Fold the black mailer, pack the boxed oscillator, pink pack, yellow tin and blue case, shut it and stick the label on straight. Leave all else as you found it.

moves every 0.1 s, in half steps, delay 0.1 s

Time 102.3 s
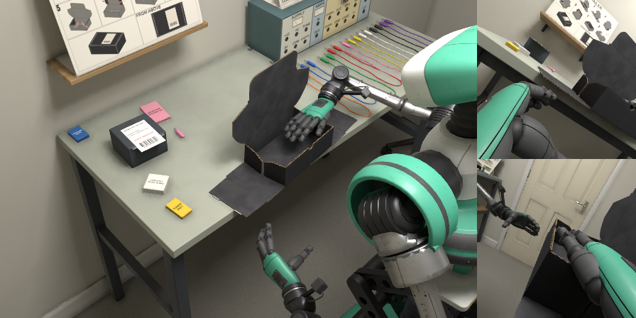C543 R550753535482585450438451439029t554604575i527643597m505654602r483645598l460623585e641732534 L525764456532512594590529466096t515512623i521394624m504394625r487393622l473397603e589730357

R500520497496500501500 L469506535
R500518497496500501500t501499500 L462506543499500498500
R500518497496502501500t498501500 L462506543e466532525
L463506541e472532530
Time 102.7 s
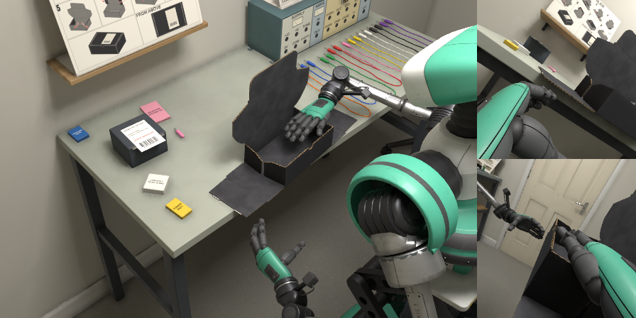C543 R550753535481585451438451439030t556604575i527643597m505654602r483645598l460623585e641732533 L520765462532511594590529466096t515512623i521394624m504394625r487393622l473397603e583734359

Rt499501500 L469506535e474528526
L480504520e483516515
Rt502499500 Le495504504
R502518496497500500500
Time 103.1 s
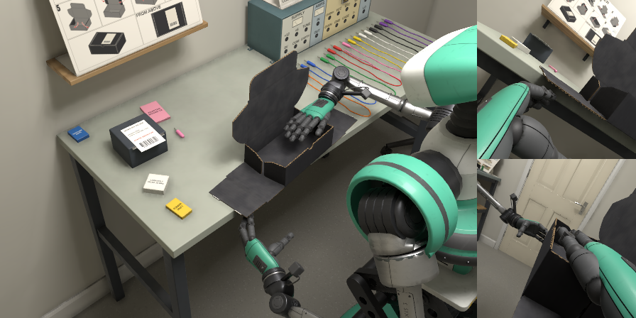C543 R550753535481585451438451439029t554605574i527643597m505654602r483645598l460623585e641733533 L514766468532511594590528466096t515512623i521394624m504394625r487393622l473397603e578740364

Rt503499500
hold
hold
Rt501499500
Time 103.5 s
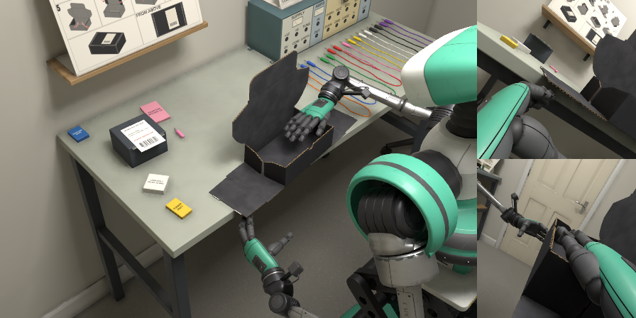C543 R550753535481585451438451439029t556604574i527643597m505654602r483645598l460623585e641732533 L514766468532511594590528466096t515512623i521394624m504394625r487393622l473397603e578740364

Rt502499500
Rt501499500
hold
hold
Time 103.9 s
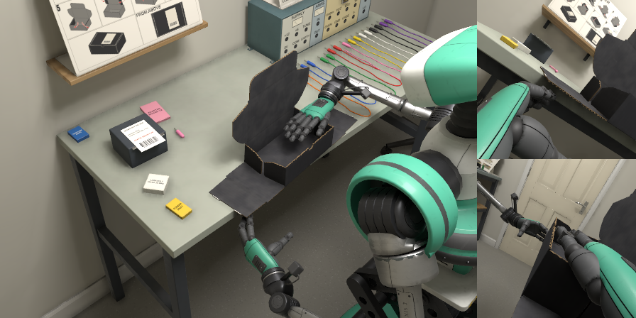C543 R550753536481585451438451439030t556604574i527643597m505654602r483645598l460623585e641732533 L514766468532511594590528466096t515512623i521394624m504394625r487393622l473397603e579740364

Rt501500500
hold
hold
Rt501499501
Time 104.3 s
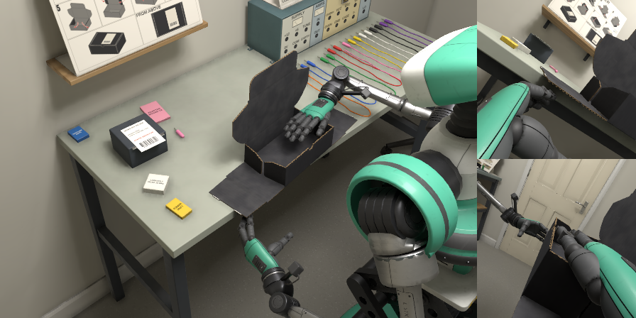C543 R550753535481585451438451439030t556604574i527643597m505654602r483645598l460623585e641732533 L514766468532511594590528466096t515512623i521394624m504394625r487393622l473397603e579740364

hold
hold
Rt500499500
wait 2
Rt502500500
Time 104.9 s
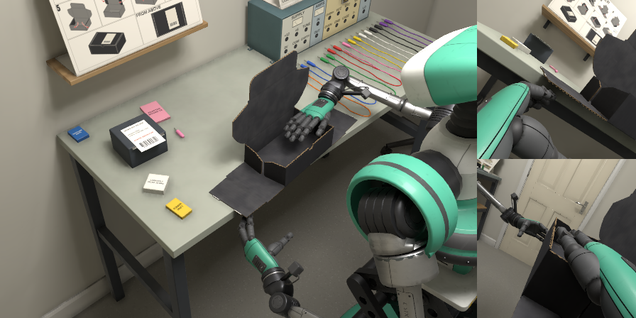C543 R550753536481585451438451439030t555604575i527643597m505654602r483645598l460623585e641732533 L514766468532511594590528466096t515512623i521394624m504394625r487393622l473397603e579740364

hold
Rt499501499
Rt498500499
hold
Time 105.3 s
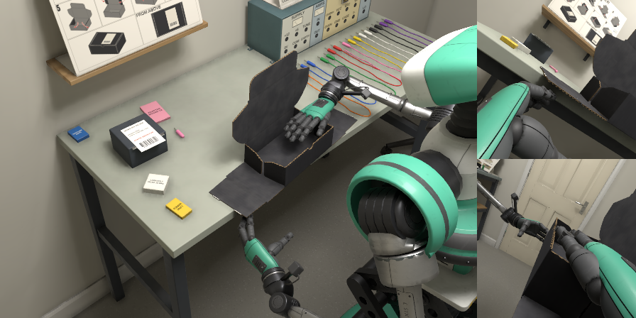C543 R550753535481585451438451439030t556604574i527643597m505654602r483645598l460623585e641732533 L514766468532511594590528466096t515512623i521394624m504394625r487393622l473397603e579740364

Rt499500500
hold
Rt499501500
hold
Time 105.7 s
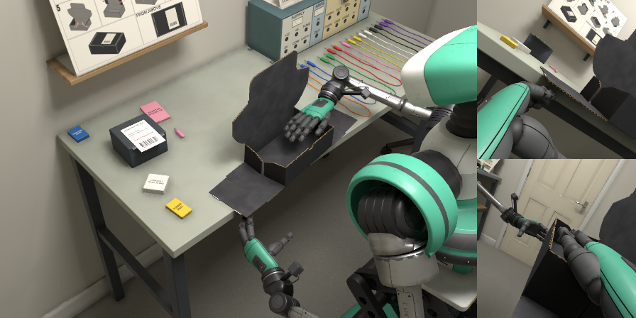C543 R550753536481585451438451439029t552605573i527643597m505654602r483645598l460623585e641732533 L514766468532511594590528466096t515512623i521394624m504394625r487393622l473397603e579740364

Rt498501500
Rt498501500
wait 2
Rt500499501
Rt501499501
hold
Rt500499501
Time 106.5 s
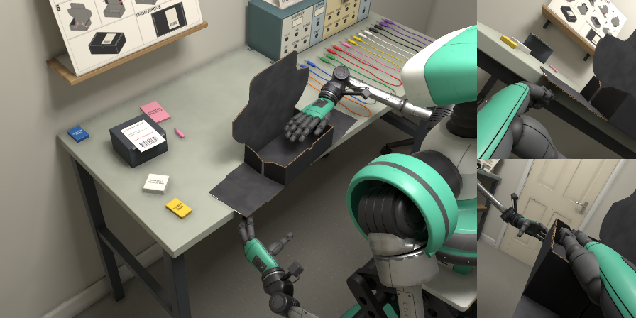C543 R550753535481585451438451439028t549605574i527643597m505654602r483645598l460623585e641732533 L514766468532511594590528466096t515512623i521394624m504394625r487393622l473397603e579740364

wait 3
Rt500501500
hold
hold
Rt500500499
Rt499500500
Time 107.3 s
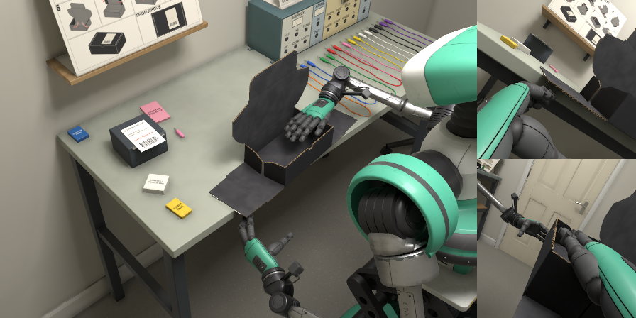C543 R550753535481585451438451439028t551606574i527643597m505654602r483645598l460623585e642732533 L514766468532511594590528466096t515512623i521394624m504394625r487393622l473397603e579740364

hold
Rt503498501
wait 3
Rt501500500
Rt500501500
Rt499501499
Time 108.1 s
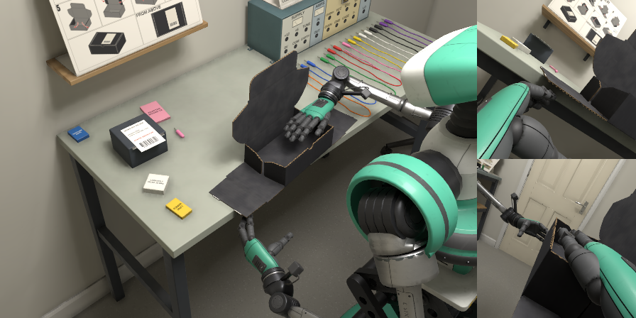C543 R550753535481585451438451439029t552605575i527643597m505654602r483645598l460623585e641732533 L514766468532511594590528466096t515512623i521394624m504394625r487393622l473397603e579740364

Rt501499500
Rt499500500
Rt498500500
Rt498500500
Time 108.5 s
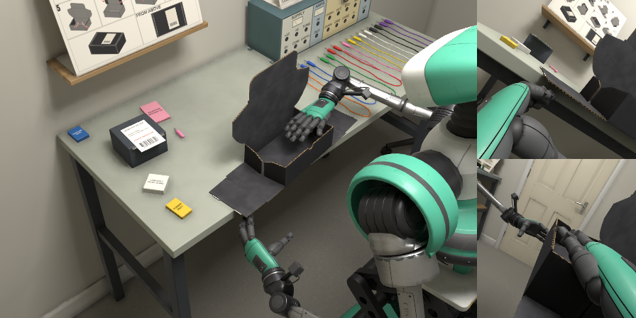C543 R550753535481585452438451439030t555604574i527643597m505654602r483645598l460623585e642733533 L514766468532511594590528466096t515512623i521394624m504394625r487393622l473397603e579740364

hold
Rt501500500
Rt503500501
hold
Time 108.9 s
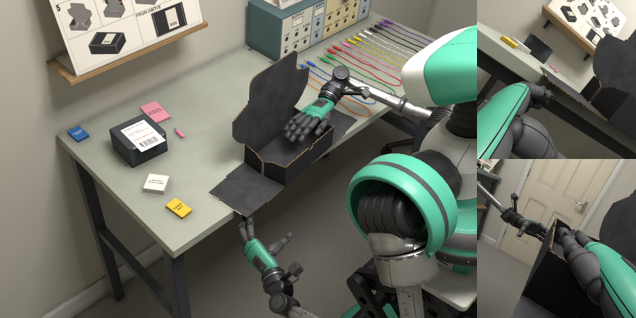C543 R550753535481585451438451439029t552605574i527643597m505654602r483645598l460623585e641732533 L514766468532511594590528466096t515512623i521394624m504394625r487393622l473397603e579740364

Rt500500501
Rt499500500
hold
Rt497501500
Rt499500500
Rt499500500
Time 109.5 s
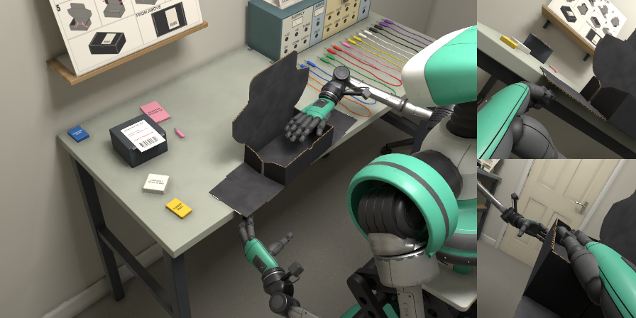C543 R550753535481585452438451439029t555604574i527643597m505654602r483645598l460623585e642733533 L514766468532511594590528466096t515512623i521394624m504394625r487393622l473397603e579740364

Rt502499500
hold
hold
R500518497497500502500 L500476503500502500500
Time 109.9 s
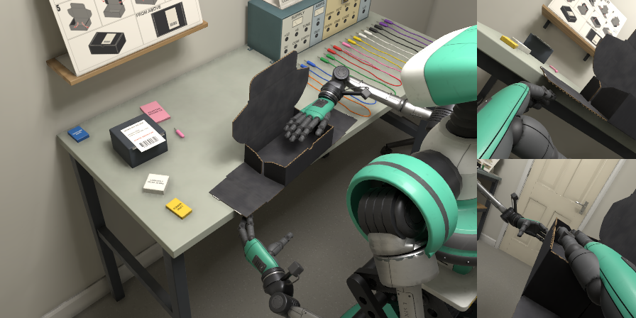C543 R550753535481585451438451439029t554604574i527643597m505654602r483645598l460623585e641732533 L514766468532511594590528466096t515512623i521394624m504394625r487393622l473397603e579740364

R500518497498500504500t500500501 L501452504
R500518497499500506500 L501438504
R500518497501500504500t500499500 L502440506500502503500
Rt501499500 L501440509499504508500
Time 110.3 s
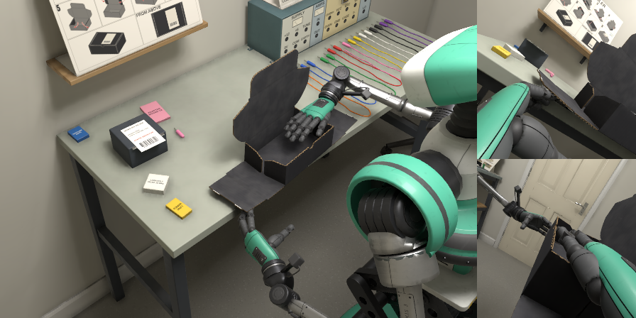C543 R550753536479586453439451438029t555604574i527643597m505654602r483645598l460623585e642733533 L514757468532512594589528465096t515512623i521394624m504394625r487393622l473397603e578737361

L504440512499508513500
Rt500500501 L506440515497512520500e458486476
Rt500500501 L507444517496514522500e449486478
Rt498501500 L507464513497512517500
